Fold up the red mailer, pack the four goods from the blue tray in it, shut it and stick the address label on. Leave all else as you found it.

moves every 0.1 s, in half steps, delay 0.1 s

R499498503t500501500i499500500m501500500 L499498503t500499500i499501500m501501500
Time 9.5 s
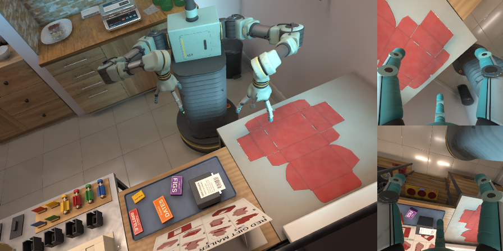C554 R446695428500600500600500506142t500418647i571541647m429541647e381656446 L543696401500600500400500494142t500582647i571459647m429459647e583651457

R499494503t500509500i492496500m508496500 L499494503t500491500i492505500m508505500
R499490503t500512500i490494500m510494500 L499490503t500488500i490506500m510506500
R501488502t500511500i491494500m509494500 L499488503t500489500i490505500m510505500
Rt500508499i491495499m509495499 Lt500492500i491505500m509505500
Rt500506500i491495500m509495500 Lt500494500i490505500m510505500
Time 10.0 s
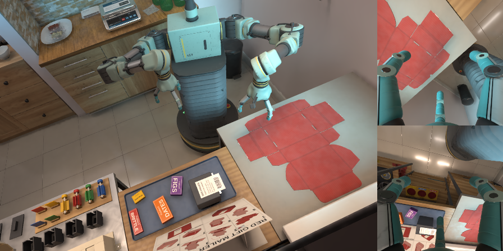C554 R446695428500600500600500506125t500430647i561535647m439535647e381655446 L542695401500600500400500494124t500570647i561465647m439465647e583650457

Rt500505500i491495500m509495500 Lt500495500i490506500m510506500
Rt500506500i490494500m510494500 Lt500495500i491506500m509506500
Rt500507500i490494500m510494500 Lt500493500i490506500m510506500
Rt500508500i490494500m510494500 Lt500492500i490506500m510506500
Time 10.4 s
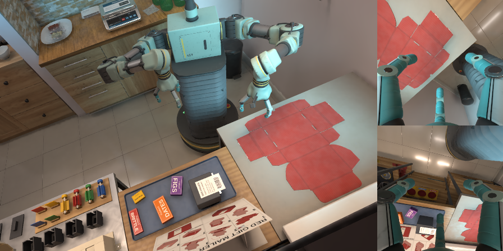C554 R446694428500600500600500506103t500437647i550529647m450529647e381655446 L542695401500600500400500494102t500563647i550471647m450471647e583650457

Rt500508500i490494500m510494500 Lt500492500i490506500m510506500
Rt500508500i490494500m510494500 L500496504t500492500i490506500m510506500
R498496505t500508500i496497500m504497500 L500494504t500492500i496502500m504502500
Rt500508500i496498500m504498500 Lt500492500i496502500m504502500
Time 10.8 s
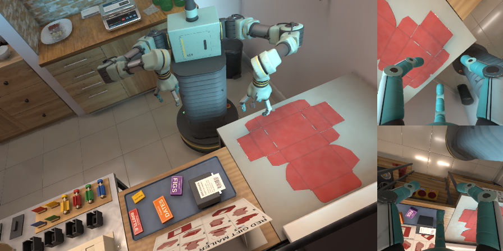C554 R446694428500600500600500506078t500447647i538522647m462522647e381655446 L542695401500600500400500494078t500553647i538478647m462478647e583650457

Rt500511500 Lt500489500
Rt500507499i488494497m512494497 Lt500497499i493504498m507504498
Rt500503500i499499500m501499500 Lt500488497i482511494m518511494
Rt500505499i495497499m505497499 Lt500496499i496502499m504502499
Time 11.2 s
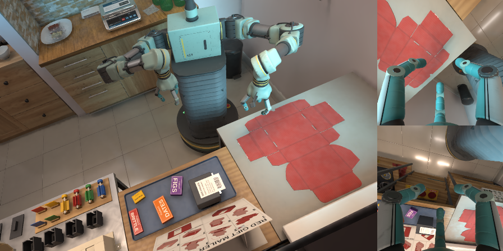C554 R446694428500600500600500506062t500459647i533519646m467519646e381655446 L542694402500600500400500494064t500543647i534481647m466481647e583650458

Rt500502500i504502501m496502501 Lt500488498i492505498m508505498
R501496502 L500496504t500502501i510494503m490494503
R501490502e502494499 L500490504e497496497
R501478502e502482499 L500478504e497484497
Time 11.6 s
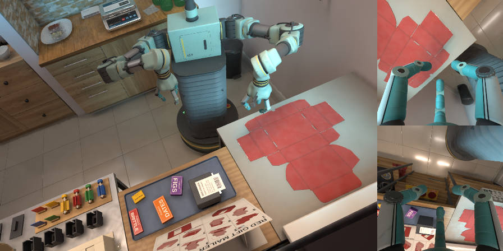C554 R446694428500600500600500506059t500461646i532518646m468518646e381655446 L542694402500600500400500494045t500534645i525486644m475486644e583650458

R499462503e502466499 L499462503t500502501e496468495
R499446503e502452499 L499446503e494452496
R500434504e502440499 L499434503e492440497
R499430503e502438499 L499432503e492438497
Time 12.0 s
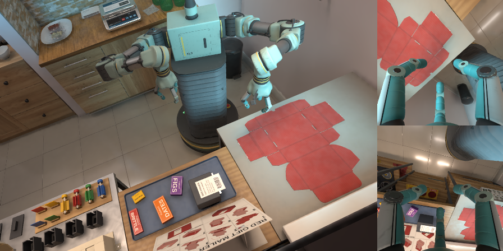C554 R446689428500600500600500506061t500461646i533519647m467519647e381651446 L542690402500600500400500494061t500539647i533481647m467481647e583646458

R499434503e504440498 L499434503e494440496
R501438502e502442499 L499438503e494442496
R501444502e502446499 L499442503e496446495
R501444502e502446499 L499444503e496446495
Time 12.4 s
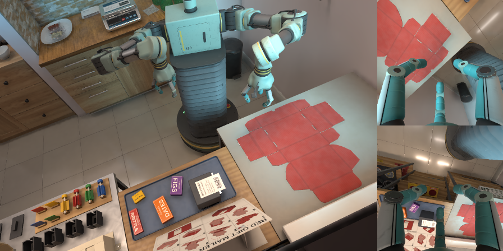C554 R446679428500600500600500505061t500461646i533519647m467519647e381641446 L542680402500600500400500494061t500539647i534481647m466481647e583636458

R499442503e502446499 L499442503e496446495
R499440503e502444499 L499442503e496446495
R500438504e502444499 L501438502e494444496
R499444503e502446499 L501442502e496448495
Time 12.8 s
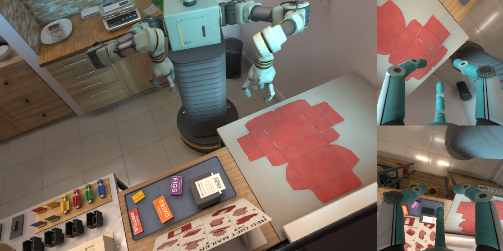C554 R446671428500600500600500506061t500461646i533519647m467519647e381632446 L542671402500600500400500494061t500539647i534481647m466481647e583627458

R499442503e502446499 L501440502e496446495
R499442503e501446497 L499442503e496446495
R499440503e501444497 L499442503e496444495
R501446502e501448497 L499448503e498446494
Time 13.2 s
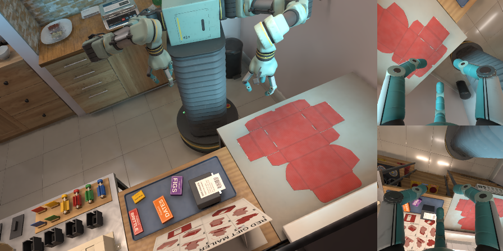C554 R446662428500600500600500506061t500461646i533519647m467519647e381623446 L543662402500600500400500494061t500539647i534481647m466481647e583618458

R501458502e501458497 L500458504e498458494
L500474504e498474494
R499488503
hold
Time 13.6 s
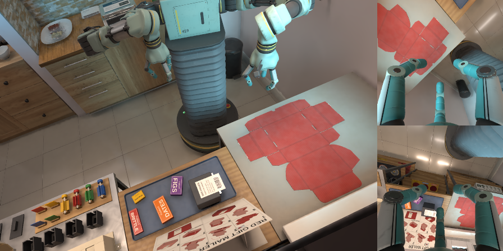C554 R446655428500600500600500506061t500461646i533519647m467519647e381616446 L542655402500600500400500495061t500539647i534481647m466481647e583611458

hold
hold
hold
B504505508
B513513523
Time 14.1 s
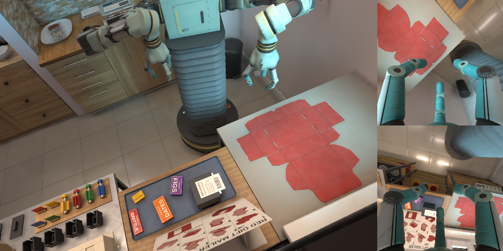C554 R446655428500600500600500506061t500461646i533519647m467519647e381616446 L542655402500600500400500494061t500539647i534481647m466481647e583611458

B522524540
B529533554
B534539564
B537542569
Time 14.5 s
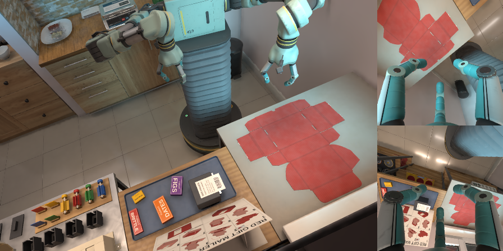C554 R465655419501600500599499516061t500461646i533519647m467519647e401615429 L564654402501600500401501484061t500539647i534481647m466481647e600611462

R500494509 B536542568
L490488511 B532538562
B527531551
B519521536
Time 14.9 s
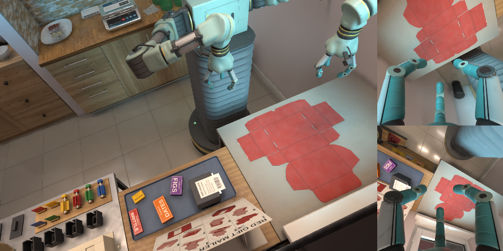C554 R510655404499600501594500535061t500461646i533519647m467519647e441615403 L610656407499600500406500465061t500539647i534481647m466481647e631610474

B510511519
hold
hold
hold
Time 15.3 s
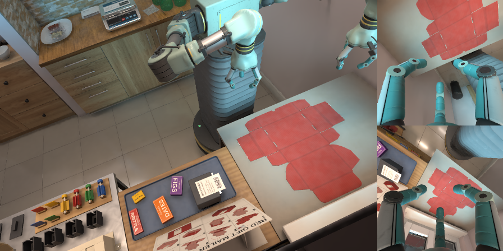C554 R525654403499600500591500541061t500461646i533519647m467519647e456615396 L624655413500600500409500459061t500539647i534481647m466481647e641610479

hold
hold
hold
hold
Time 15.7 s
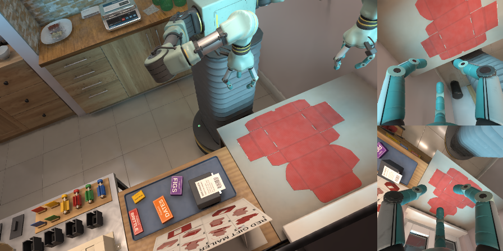C554 R523654403500600500591500541061t500461646i533519647m467519647e457615396 L622655412500600500409500459061t500539647i534481647m466481647e641610479

hold
hold
R494498502 L494496502
L498502501
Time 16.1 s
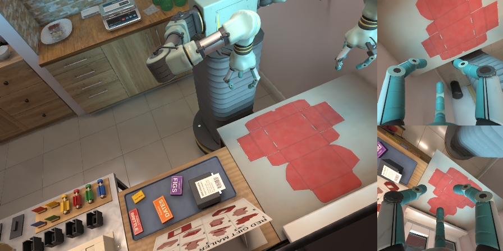C554 R524654403500600500591500541061t500461646i533519647m467519647e457615396 L623655412500600500409500459061t500539647i534481647m466481647e641610479

L501508502501500502500
L501518502501500506500
L499526503500500509500
L496538502498498512500e509526500
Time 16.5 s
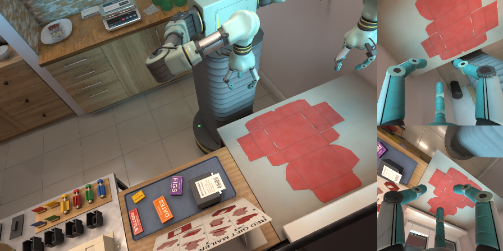C554 R523655402500600500591500541061t500461646i533519647m467519647e456616396 L623656412499600500409499459061t500539647i534481647m466481647e641611479

L494548502500498515500e510530502
L493558503499496518500e512536503
L491570504499494522500e516546506
L487578506499492527500e518556507
